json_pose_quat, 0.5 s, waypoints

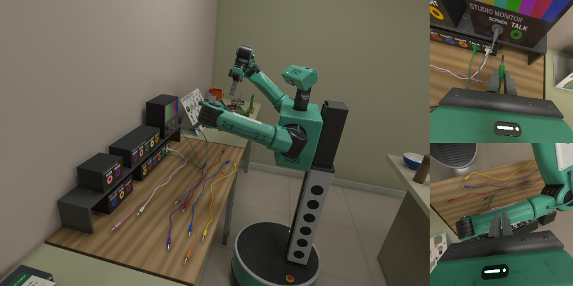R 409 90 453, 15 34 -93, 0 94 35, 5. L 638 -10 183, 70 6 -71, 8 -100 0, 12. Base. Camera 173 1435 785, 20 -89 -42, -96 -25 8
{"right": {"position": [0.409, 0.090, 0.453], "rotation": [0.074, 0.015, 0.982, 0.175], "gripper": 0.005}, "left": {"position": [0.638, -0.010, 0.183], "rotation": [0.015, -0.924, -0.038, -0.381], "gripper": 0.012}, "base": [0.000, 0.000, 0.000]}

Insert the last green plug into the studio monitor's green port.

{"right": {"position": [0.410, 0.090, 0.453], "gripper": 0.008}, "left": {"position": [0.711, -0.030, 0.175], "rotation": [0.000, -0.923, -0.006, -0.384], "gripper": 0.000}}
